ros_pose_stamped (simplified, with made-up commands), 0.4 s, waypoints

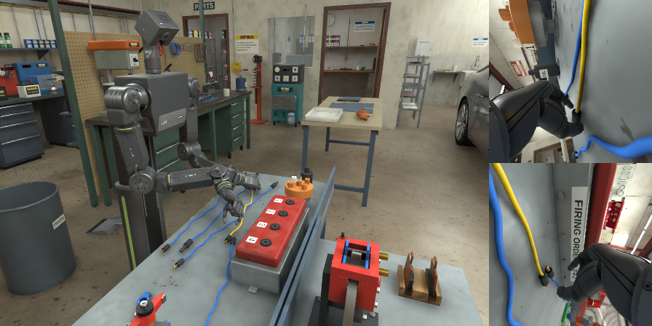R 464 -179 63, 6 -76 -64, 100 3 5, 21, tips 13 16 104, 13 62 105, 5 37 63, -8 33 56, -18 33 50. L 404 209 15, -14 75 -64, -97 -22 -5, 18, tips 13 -18 104, 13 -61 106, 5 -37 63, -9 -33 56, -18 -33 50. Base. Camera 894 -1053 647, -37 86 -35, 92 39 -2
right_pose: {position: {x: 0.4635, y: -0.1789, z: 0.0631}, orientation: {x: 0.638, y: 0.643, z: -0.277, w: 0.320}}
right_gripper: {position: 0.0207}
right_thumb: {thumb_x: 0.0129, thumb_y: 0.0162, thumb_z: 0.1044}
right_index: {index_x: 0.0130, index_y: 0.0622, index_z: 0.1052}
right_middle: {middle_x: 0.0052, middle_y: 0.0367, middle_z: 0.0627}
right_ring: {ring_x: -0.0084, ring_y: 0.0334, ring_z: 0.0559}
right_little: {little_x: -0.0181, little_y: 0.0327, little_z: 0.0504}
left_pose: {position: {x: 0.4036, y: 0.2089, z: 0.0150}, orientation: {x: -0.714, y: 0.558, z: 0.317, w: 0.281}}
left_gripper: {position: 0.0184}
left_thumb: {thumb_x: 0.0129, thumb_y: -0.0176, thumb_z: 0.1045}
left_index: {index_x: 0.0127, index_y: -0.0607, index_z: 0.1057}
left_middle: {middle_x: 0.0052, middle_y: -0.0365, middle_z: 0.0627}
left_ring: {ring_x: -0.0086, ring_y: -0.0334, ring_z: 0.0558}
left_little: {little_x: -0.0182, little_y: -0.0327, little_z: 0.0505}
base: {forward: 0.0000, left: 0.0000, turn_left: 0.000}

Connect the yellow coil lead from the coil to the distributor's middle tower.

right_pose: {position: {x: 0.4636, y: -0.1787, z: 0.0631}, orientation: {x: 0.638, y: 0.643, z: -0.277, w: 0.320}}
right_gripper: {position: 0.0204}
right_thumb: {thumb_x: 0.0129, thumb_y: 0.0165, thumb_z: 0.1046}
right_index: {index_x: 0.0128, index_y: 0.0624, index_z: 0.1049}
right_middle: {middle_x: 0.0053, middle_y: 0.0367, middle_z: 0.0630}
right_ring: {ring_x: -0.0086, ring_y: 0.0336, ring_z: 0.0553}
right_little: {little_x: -0.0173, little_y: 0.0327, little_z: 0.0502}
left_pose: {position: {x: 0.4032, y: 0.2089, z: 0.0128}, orientation: {x: -0.714, y: 0.558, z: 0.317, w: 0.281}}
left_gripper: {position: 0.0062}
left_thumb: {thumb_x: 0.0120, thumb_y: -0.0253, thumb_z: 0.1045}
left_index: {index_x: 0.0128, index_y: -0.0504, index_z: 0.1057}
left_middle: {middle_x: 0.0052, middle_y: -0.0364, middle_z: 0.0622}
left_ring: {ring_x: -0.0087, ring_y: -0.0333, ring_z: 0.0557}
left_little: {little_x: -0.0173, little_y: -0.0327, little_z: 0.0502}
